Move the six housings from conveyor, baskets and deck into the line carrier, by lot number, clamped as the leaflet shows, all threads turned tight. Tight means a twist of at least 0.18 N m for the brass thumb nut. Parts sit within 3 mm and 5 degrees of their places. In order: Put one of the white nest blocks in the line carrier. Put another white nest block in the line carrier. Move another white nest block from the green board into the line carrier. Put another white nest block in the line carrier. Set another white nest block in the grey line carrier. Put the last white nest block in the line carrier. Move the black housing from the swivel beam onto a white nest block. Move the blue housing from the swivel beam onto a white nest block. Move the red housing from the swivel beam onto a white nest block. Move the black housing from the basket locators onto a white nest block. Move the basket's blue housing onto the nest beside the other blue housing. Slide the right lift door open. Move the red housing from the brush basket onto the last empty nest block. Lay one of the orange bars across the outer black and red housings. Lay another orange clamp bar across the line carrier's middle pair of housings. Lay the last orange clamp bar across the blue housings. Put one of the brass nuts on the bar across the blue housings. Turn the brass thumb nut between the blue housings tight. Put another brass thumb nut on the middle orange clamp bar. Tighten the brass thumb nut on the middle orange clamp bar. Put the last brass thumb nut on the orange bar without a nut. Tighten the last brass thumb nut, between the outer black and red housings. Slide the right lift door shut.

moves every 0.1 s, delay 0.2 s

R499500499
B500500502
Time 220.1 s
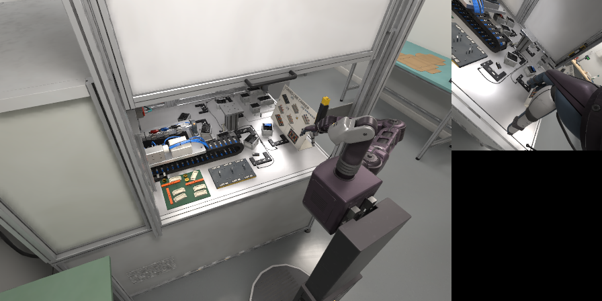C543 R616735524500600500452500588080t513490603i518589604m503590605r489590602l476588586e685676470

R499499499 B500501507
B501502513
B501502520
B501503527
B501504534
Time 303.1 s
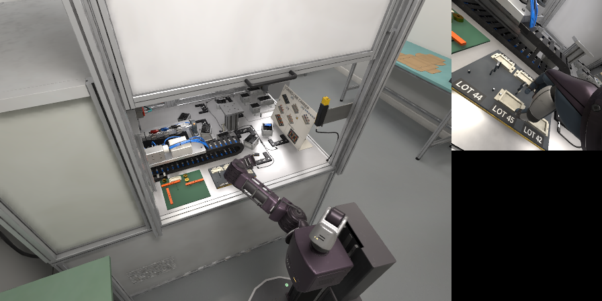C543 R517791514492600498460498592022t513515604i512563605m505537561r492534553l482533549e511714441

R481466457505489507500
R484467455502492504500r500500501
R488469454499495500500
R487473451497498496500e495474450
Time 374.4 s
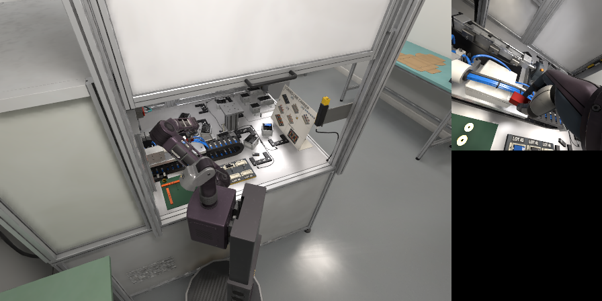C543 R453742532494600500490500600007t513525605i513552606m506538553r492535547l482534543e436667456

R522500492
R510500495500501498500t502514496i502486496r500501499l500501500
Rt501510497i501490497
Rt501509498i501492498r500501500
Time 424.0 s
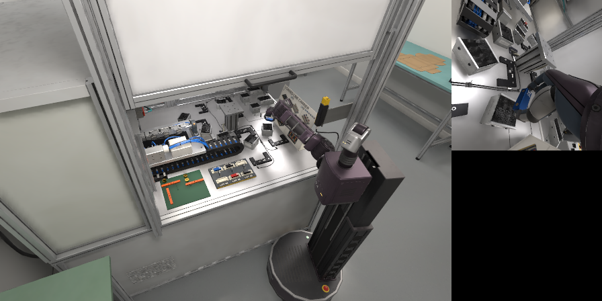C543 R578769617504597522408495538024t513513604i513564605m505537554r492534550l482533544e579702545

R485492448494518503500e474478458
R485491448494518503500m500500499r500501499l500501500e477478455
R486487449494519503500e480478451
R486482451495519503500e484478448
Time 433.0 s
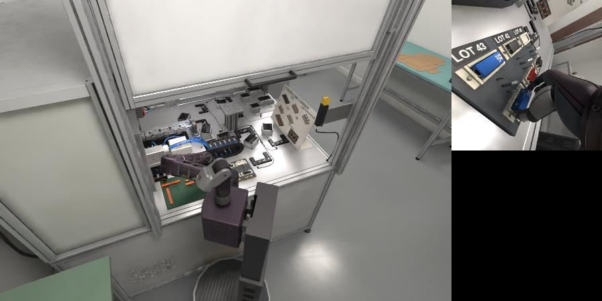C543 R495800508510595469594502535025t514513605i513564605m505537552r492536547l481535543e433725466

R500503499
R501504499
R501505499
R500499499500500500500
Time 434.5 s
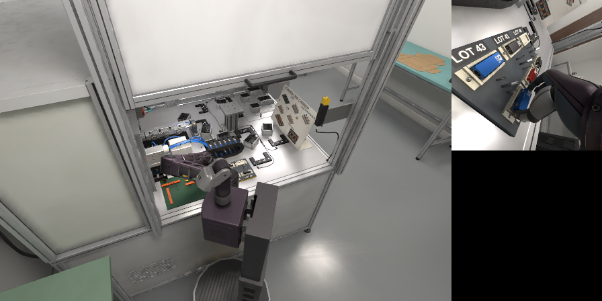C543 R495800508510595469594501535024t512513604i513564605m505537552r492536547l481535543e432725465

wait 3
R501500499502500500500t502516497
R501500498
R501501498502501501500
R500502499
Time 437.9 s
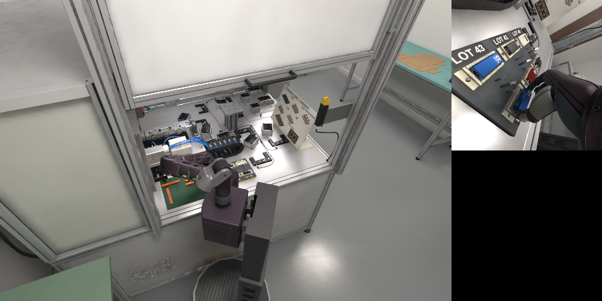C543 R495799507509596472593502536024t513513604i513564605m505537552r492536547l481535543e432724465

R500503499
R500503499
R500504499
R500505499
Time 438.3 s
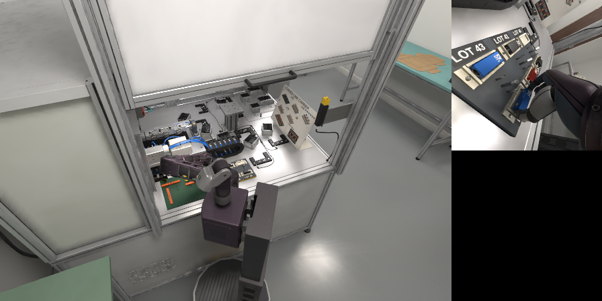C543 R495800507510596472593501536024t513513604i512564605m505537552r492536547l481535543e432725464

R500500499
hold
hold
hold
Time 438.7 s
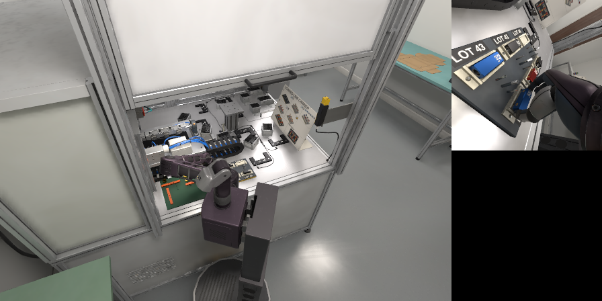C543 R496800507510596472593501536024t513513604i512564605m505537552r492536547l481535543e432725464

hold
R500500499
R500499499
R500497499
R500496499
hold
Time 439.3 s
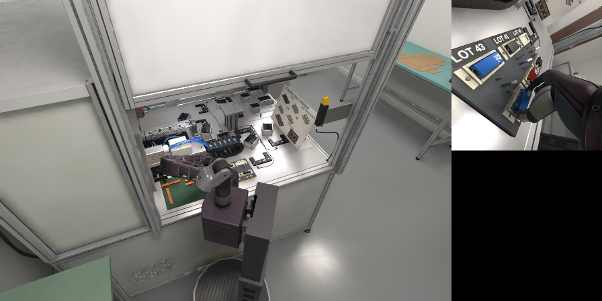C543 R495800507509596472593501536024t513513604i513564605m505537552r492536547l481535543e432725464

hold
hold
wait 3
R499500499501499500500
R499501499
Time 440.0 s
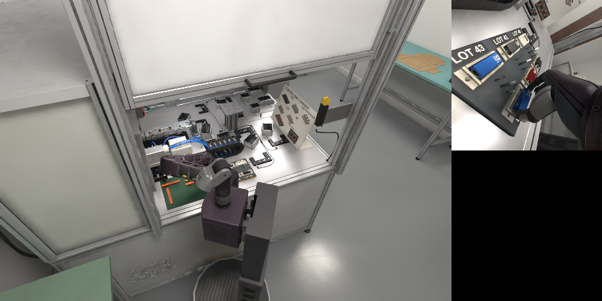C543 R495799507509596472593501536024t513513604i513564605m505537552r492536547l481535543e432724464

R499502499
R500503499501500500500
hold
R501502499
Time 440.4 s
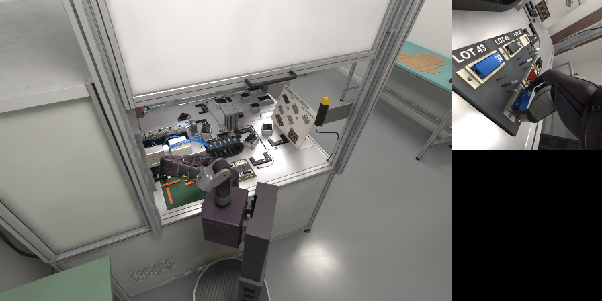C543 R495800507510596473593501537024t513513604i513564605m505537552r492536547l481535543e432725464

R501503499
R500503499
R500504499
R501500500
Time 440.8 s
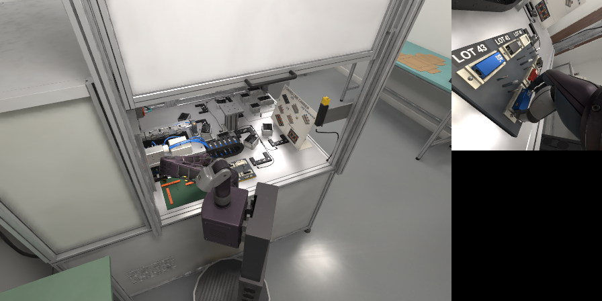C543 R495801508510596474593501537024t513514604i513564605m505537552r492536547l481535543e432726464

hold
R500500499
hold
hold
hold
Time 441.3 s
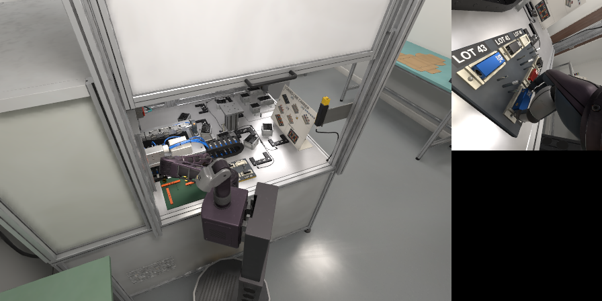C543 R495801508510596474593501537024t513513604i513564605m505537552r492536547l481535543e432726464

R500498499
R501495499
hold
hold
R500499499
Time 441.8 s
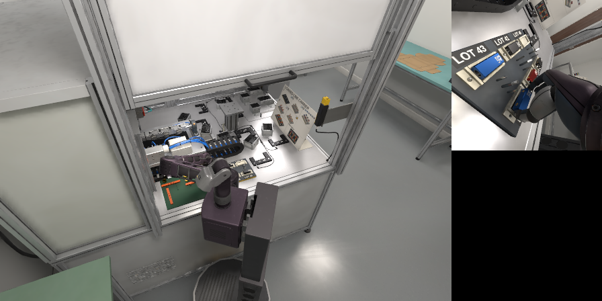C543 R495799508509596474593501537024t513513604i513564605m505537552r492536547l481535543e432725464

R500499499
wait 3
R502500499501501500500
R502501498
R502502498
R500503499
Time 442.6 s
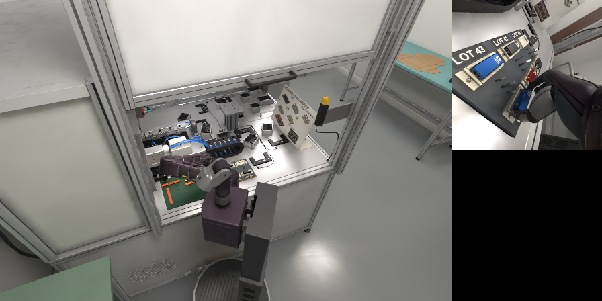C543 R496800508509596474593501536024t513513604i513564605m505537552r492536547l481535543e432725464

R500503499
R500502499
R500503499
R500505499
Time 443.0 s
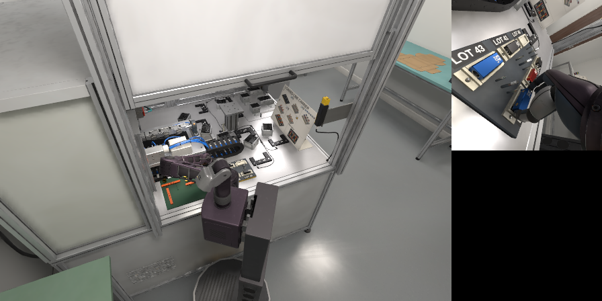C543 R496800508510596474593500536024t513513604i513564605m505537552r492536547l481535543e432726464

R500500499500500500500
hold
hold
hold
hold
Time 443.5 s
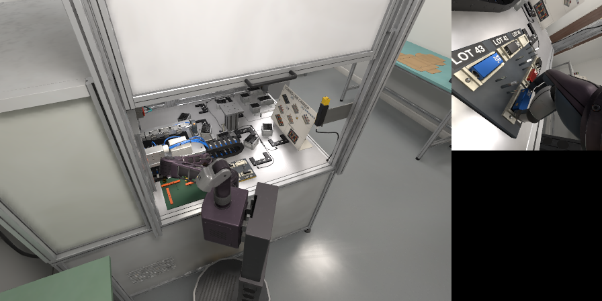C543 R496800508510596474593500536024t513513604i513564605m505537552r492536547l481535543e432726463

hold
R500498499500500501500
R500496499
hold
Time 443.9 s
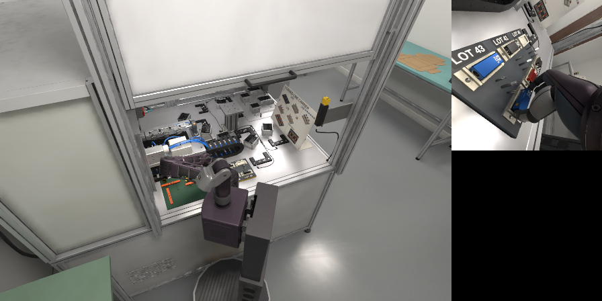C543 R495800508509596474593500536024t513513604i513564605m505537552r492536547l481535543e432726463

hold
hold
hold
R500499499
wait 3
R499500499501500500500
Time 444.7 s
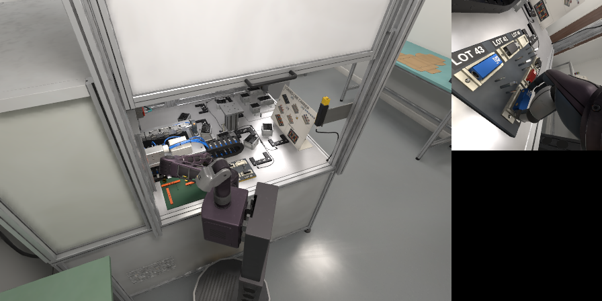C543 R495799508509596474593501536024t513513604i513564605m505537552r492536547l481535543e432725463

R498501499
R499502499
R500503499
R500503499
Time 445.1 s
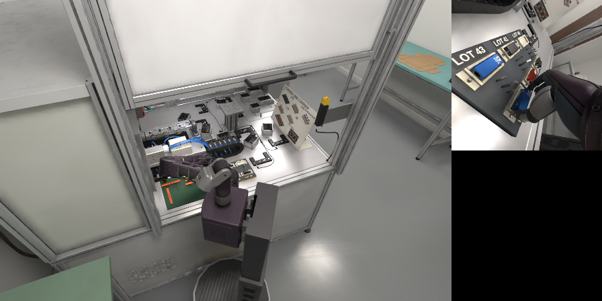C543 R495800508509596475593500536024t513513604i513564605m505537552r492536547l481535543e431725463

R500502499
R500503499
R500504499
R500504499
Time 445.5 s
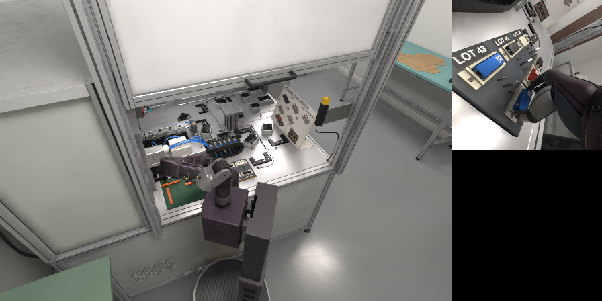C543 R495801508509596475593500536024t513514604i513564605m505537552r492536547l481535543e432726463

R500500500
hold
hold
R500500499
hold
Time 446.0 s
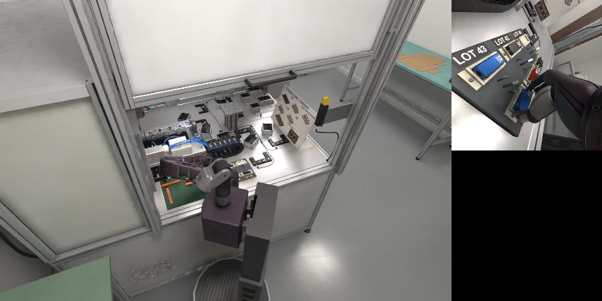C543 R495801508509596475593501536024t512514604i512564605m505537552r492536547l481535543e432726463

hold
R500497499
R500495499
hold
hold
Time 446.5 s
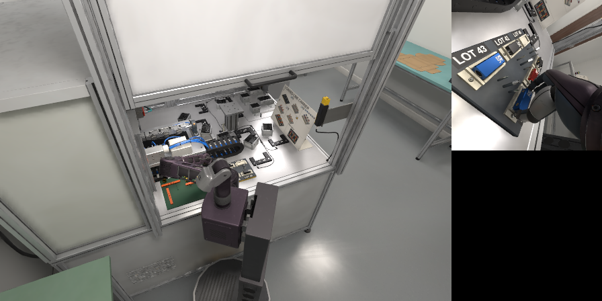C543 R495800508509596475593501536024t513514604i513564605m505537552r492536547l481535543e431726463

R501498499
hold
hold
hold
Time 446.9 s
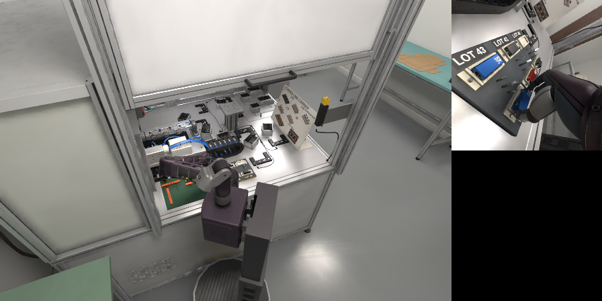C543 R495799508509596475593501536024t513514604i513564605m505537552r492536547l481535543e431725463

R500499499
hold
R501500498501500500500
R503501498502499499500
R503502498
R501502499
R500502499
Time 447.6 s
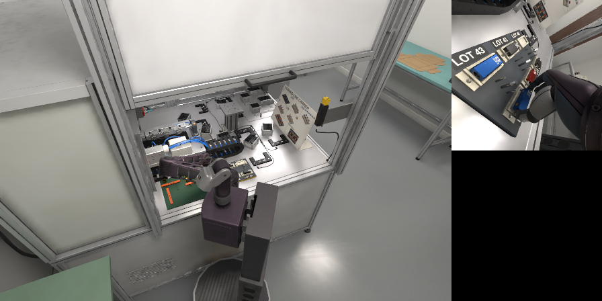C543 R495799508510597476593500536024t513514604i513564605m505537552r492536547l481535543e431725462

hold
hold
hold
R500501499
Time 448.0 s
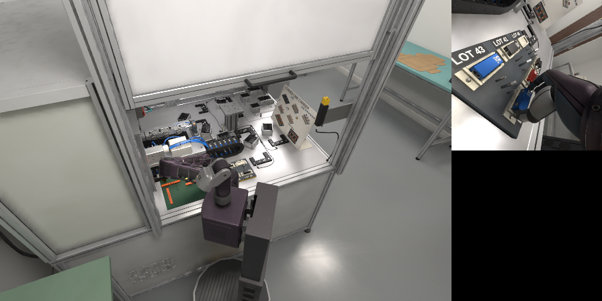C543 R495800508510597477593499537024t513514604i513564605m505537552r492536547l481535543e431726462

hold
hold
R500500499
hold
R499500500
hold
R500500499
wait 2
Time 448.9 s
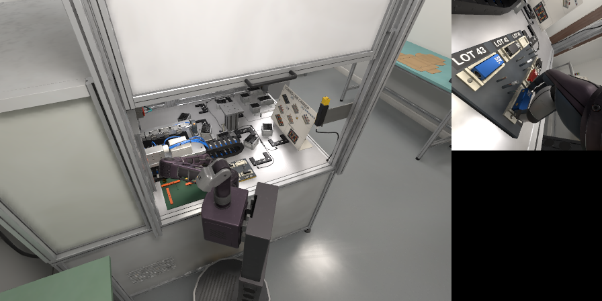C543 R495800508510597477593499537024t513514604i513564605m505537552r492536547l481535543e431726462

Rt500508499i500493499
Rt499500500i500499500
Rt500498500i500502500
Rt500496500i500504500
Rt500493500i500509500m500499502r500499501l500500501
Rt500492500i500510500m500499506r500498505l501498504
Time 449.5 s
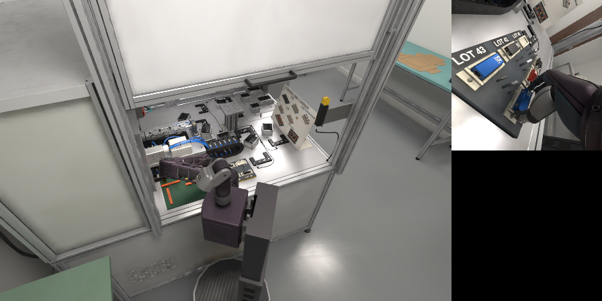C543 R495800508510597477593499537027t513511604i512565605m505537552r492536547l481535543e431726462

Rt500495500i500506500m500499507r500499504l500499503
R500500499t500499500i500501500m500500507r500498504l501498504
Rr500499504l500500503
Rm500500503
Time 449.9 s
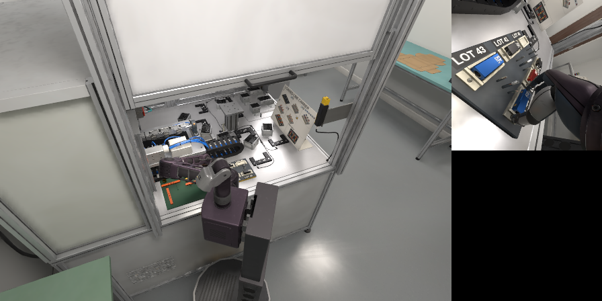C543 R495800508510597477593499537038t513504604i512575605m505536557r492534550l482534546e431727462

Rr500501503l500500501
Rr500500502l500500501
Rl500499501
R501497499
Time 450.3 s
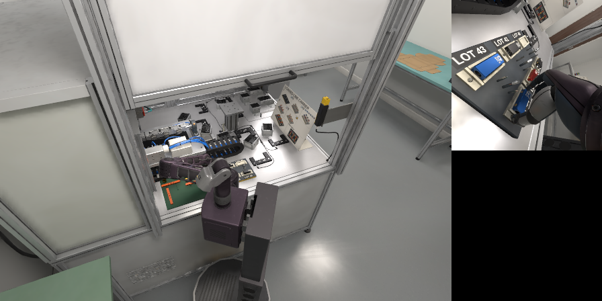C543 R495801508510597477593499537037t513505604i512574605m505536562r492534555l482533549e431727462

R501489499
R500478499
R499468501501497501500
R500464503502493502500e501465500
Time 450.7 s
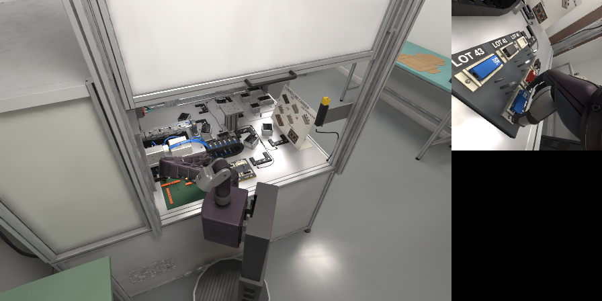C543 R495796508510597477593499537037t513505604i512574605m505536562r492533555l482533550e431724461

R499474506503488504500e503463503
R499487509505485505500e508464510
R498495512506483506500
R499497510505483505500e520456523
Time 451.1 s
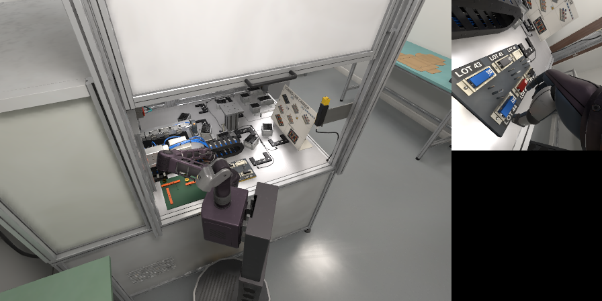C543 R495786511508598482587502550037t513505604i512574605m505536562r492533555l482533550e432710462

R500497507504484504500e505490506
R500497508504484504500e492522493
R495496511506482504500e487533488
R491494514506481504500e490529490
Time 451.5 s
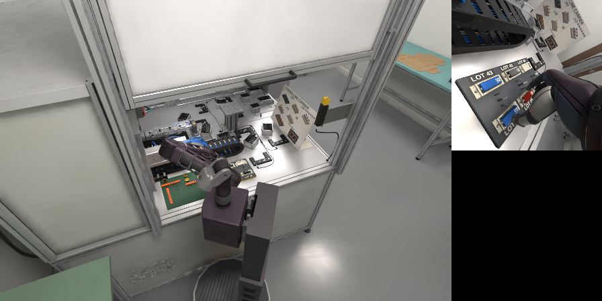C543 R495786515505599489575504566037t513505604i512574605m505536562r492533555l482533550e436701467

R487491515506481503500
R482488516506481502500e495513490
R477486516506481502500e498498493
R475485516505481501500e500487496
